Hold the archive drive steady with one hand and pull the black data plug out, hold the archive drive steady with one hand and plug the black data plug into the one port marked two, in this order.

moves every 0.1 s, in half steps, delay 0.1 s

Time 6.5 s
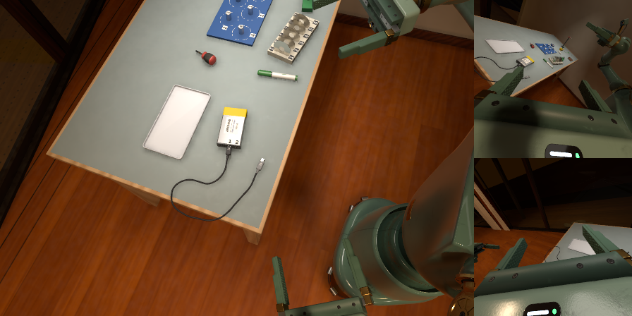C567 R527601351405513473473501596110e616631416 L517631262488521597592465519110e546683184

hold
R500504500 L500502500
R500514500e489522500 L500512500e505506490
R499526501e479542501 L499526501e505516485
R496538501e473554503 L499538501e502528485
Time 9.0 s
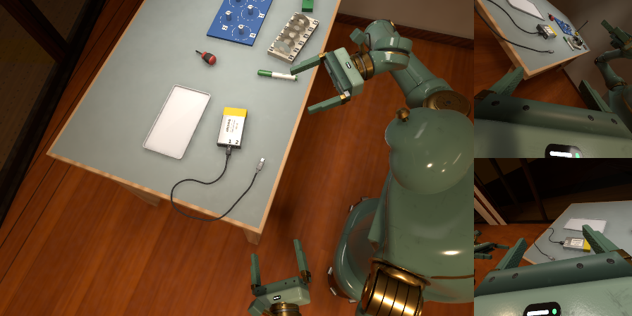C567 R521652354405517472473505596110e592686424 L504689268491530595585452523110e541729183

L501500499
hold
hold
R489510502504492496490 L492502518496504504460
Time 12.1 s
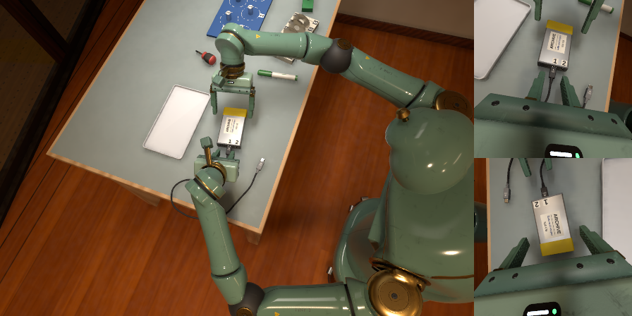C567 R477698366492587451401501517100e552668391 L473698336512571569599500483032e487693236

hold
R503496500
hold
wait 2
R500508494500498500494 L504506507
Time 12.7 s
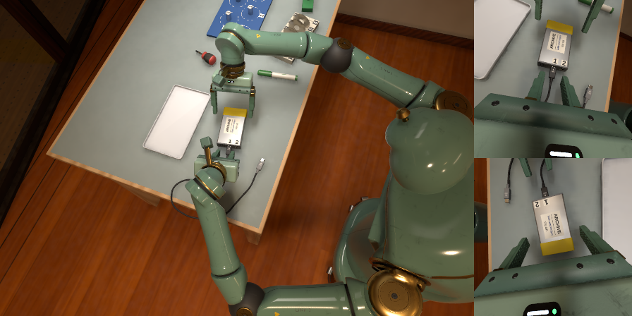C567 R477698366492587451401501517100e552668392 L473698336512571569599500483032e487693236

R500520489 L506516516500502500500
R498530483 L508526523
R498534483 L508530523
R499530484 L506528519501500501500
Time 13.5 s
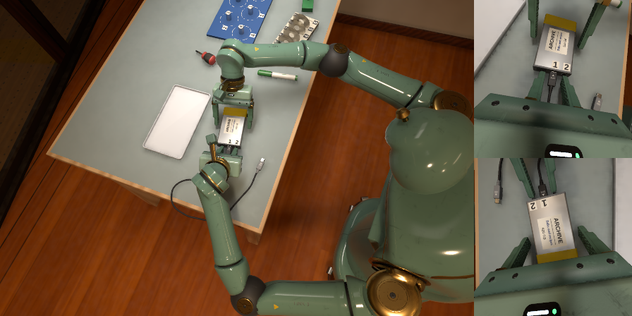C567 R476708361492587450401501516094e551674392 L474707342513571570598500482032e488698241

R501502499
hold
hold
R501498499500500500465 L500498500500500500468
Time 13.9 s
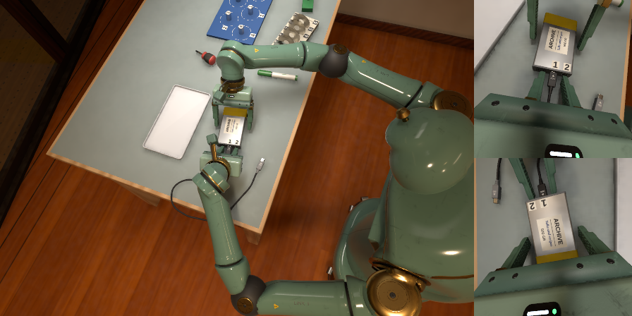C567 R476708361492587450401501516094e551674393 L474707342512571570598500482032e488698241

hold
hold
L501498499
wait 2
L500498494
L499498490
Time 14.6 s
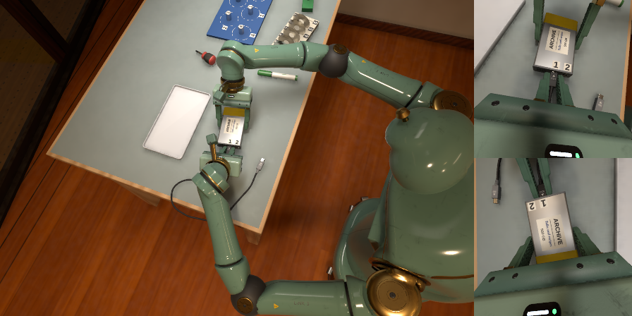C567 R476708361492586450401501516075e551675393 L474708342513571570598500482014e488698241

L498498483
L497498479
L495498474
L495498474
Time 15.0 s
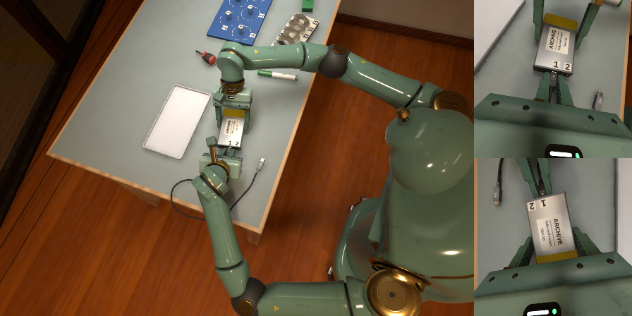C567 R476708360492586450401501516075e551675392 L474708340513570570598500482014e488699238

L495498477
L499496487
hold
hold
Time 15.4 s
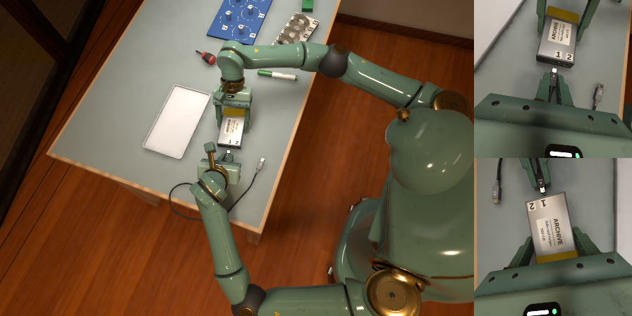C567 R476708361492586450401501516075e551675393 L473707336512571570598500482014e488698235

hold
L509500498
L516500496
L523500501
L525498504
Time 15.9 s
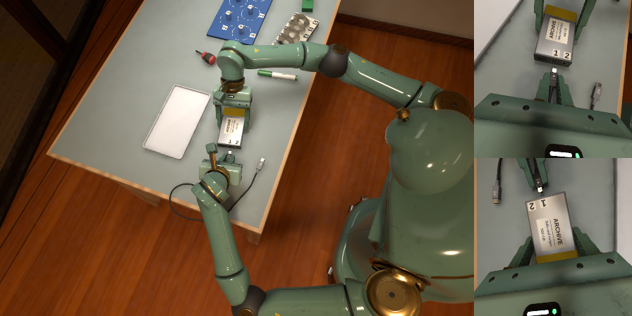C567 R476708361492586450401501516075e551675393 L475708336512571570598500482014e488699235

L522498509
L518498511
L511500509
L505500506
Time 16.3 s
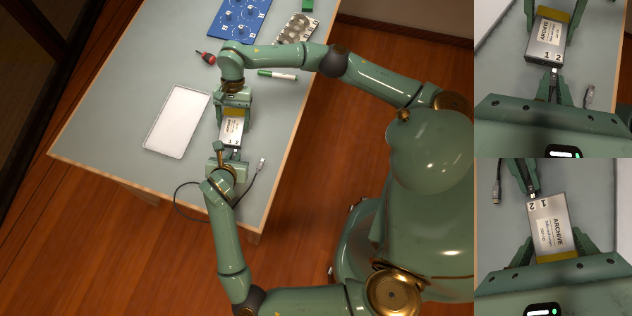C567 R476708361492586450401501516075e551675393 L479708338512571570598500482014e488699236

hold
hold
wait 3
L501496501
hold
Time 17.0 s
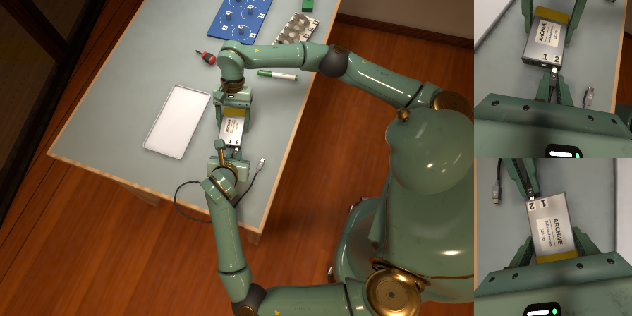C567 R476708361492586450401501516075e551675393 L479708339513571570598500482014e488699236

hold
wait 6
L503498503
L503498506
L504498510
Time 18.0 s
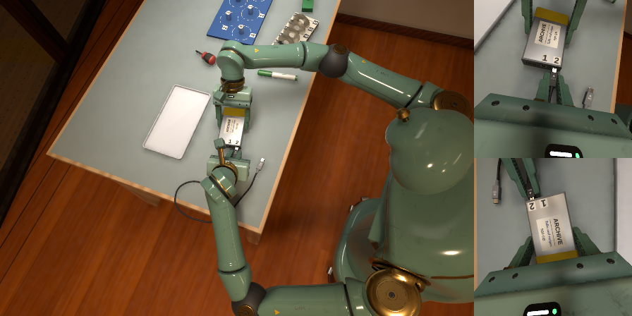C567 R476708361492586450401501516075e551675393 L479708339513571569598500482014e488699237

L504498513
L505498517
L506498521
L506498524
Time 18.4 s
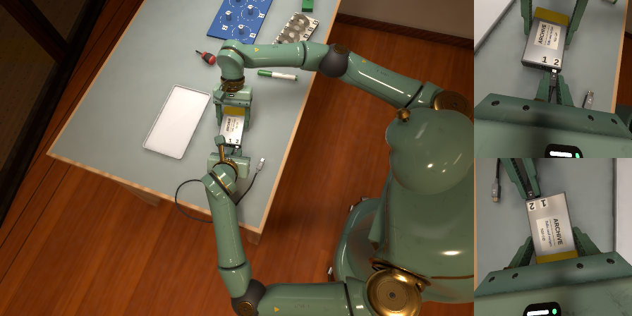C567 R476708362492587451401501516075e552674393 L479708342513571569598500482014e488698239

L506498527
L505498523
L505498514
L504498504
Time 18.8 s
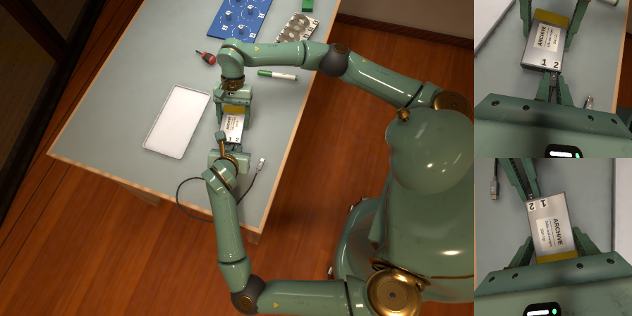C567 R476708364492587451401500517075e552674393 L480708344513572569598500482014e488698241

L502498493
L501498486
L501498486
L500498489
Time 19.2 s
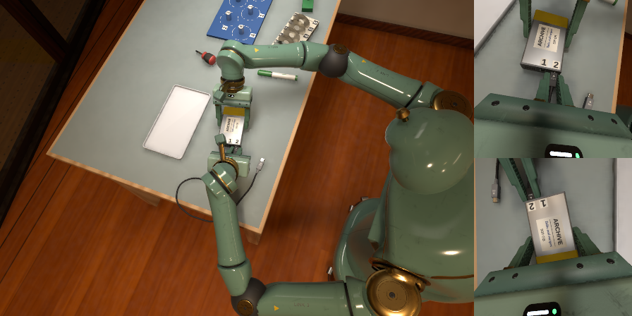C567 R476708361492587451401501516075e551674393 L480708341513571570598500482014e488699239

L500498492
hold
hold
L500498497497498500516
L501498499
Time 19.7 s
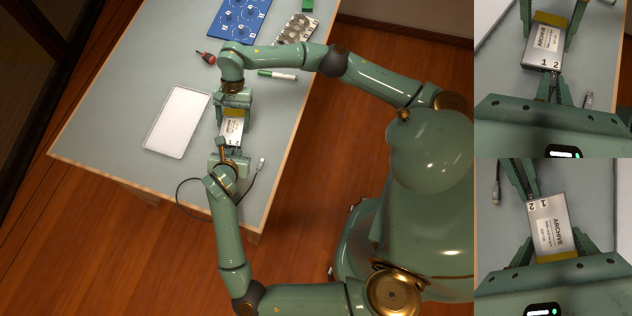C567 R476708361492587451401500517075e551675392 L479708341512570570598500482014e488699238

L501498501500500500500
hold
hold
hold
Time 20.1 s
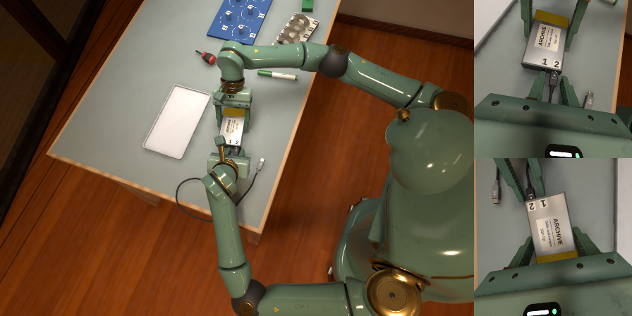C567 R476708361492587451401500516075e551674392 L479708341512571570598500483030e488699238

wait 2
R501498501500500500523 L500480489e497496497
L498458477e496484490
L496440463e495470480
L493432454e494462473
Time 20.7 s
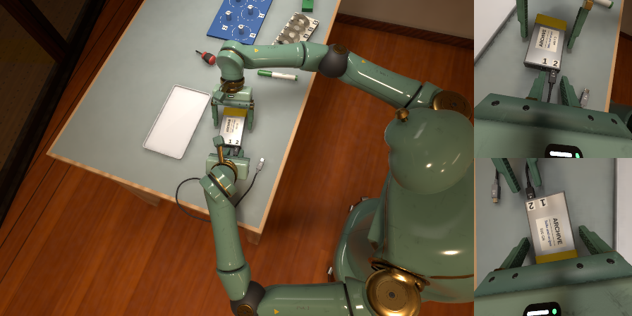C567 R476708362492587451401500516098e551674393 L479700337512571570598500483030e487696236

L492434453e495464472
R500496500 L492444459e498470477
R503478506 L498466474
R505460514 L502486490
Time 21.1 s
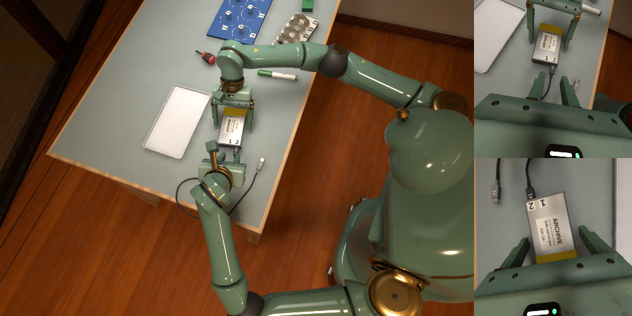C567 R476708362493587451401501516098e551674392 L477690329512571570598500483030e487691232

R506444524
R506434533
R507432531
R506442527
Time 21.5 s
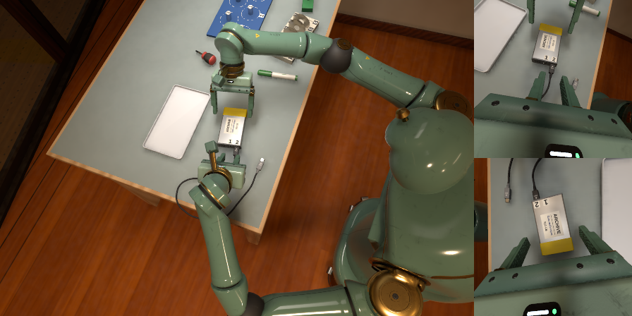C567 R477694368492587450401500516098e551665390 L477689329512571570598500482030e487690231

R505466517500500500500
R503486506
hold
hold
